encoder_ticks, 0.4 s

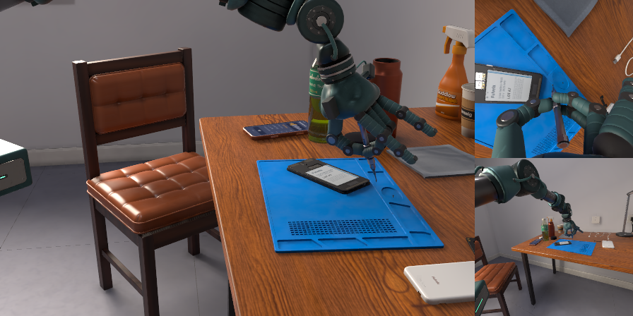R joints -38 62 53 4 43 33, 707 511 73, 33 20 -92, 94 -1 33, 0, tips 0 -10 127, 35 104 128, 12 6 130, -12 6 130, -35 90 140. Camera 1051 -299 404, -57 73 -37, 79 61 -1
1618,2752,2650,2090,2535,2426,0,0,-10,127,35,104,128,12,6,130,-12,6,130,-35,90,140

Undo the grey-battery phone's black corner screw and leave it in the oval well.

1620,2748,2701,2077,2416,2184,0,0,-7,126,35,104,128,12,3,128,-12,3,128,-35,91,138
